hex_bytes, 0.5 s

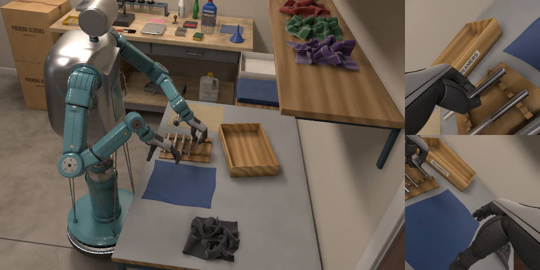R -105 990 1152, 0 100 0, 100 0 2, 96, tips 15 -12 123, 21 106 124, 4 106 125. L 47 1110 1443, 0 100 0, -100 0 8, 0, tips 15 -42 123, 21 -54 125, 4 -53 125. Base. Camera 1960, 4 59 80, 100 -6 0

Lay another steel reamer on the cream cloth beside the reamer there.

8008008008008008000008008008008008008008008008006AD886761800800800FFF80681E8158137E780F8007F1801800800800
